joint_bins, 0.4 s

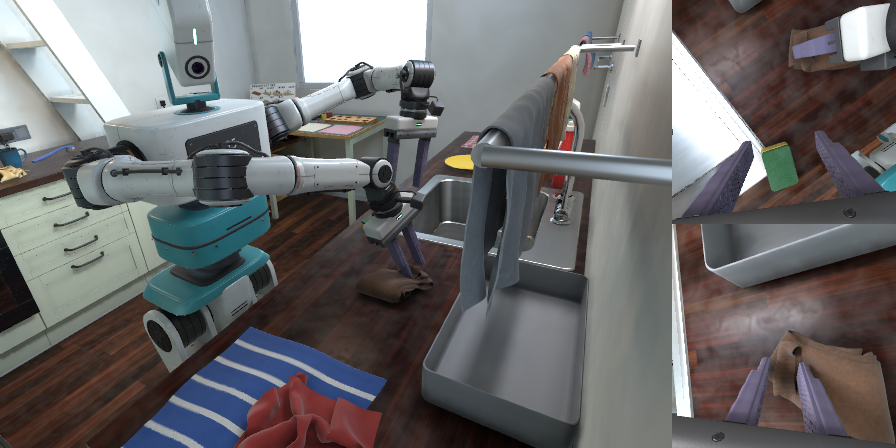R joints 97 -6 -106 69 -86 57 -88, 523 155 950, 23 28 -93, -24 -91 -34, 35. L joints 121 58 -108 99 -65 94 -165, 436 292 1091, -6 -13 -99, -40 -90 14, 80. Torso joints 397. Base. Camera 823 -566 1444, -52 73 -44, 83 55 -6

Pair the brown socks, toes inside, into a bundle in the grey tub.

126 120 130 116 130 130 123 71 128 128 128 128 128 128 128 159 128 128 128 128
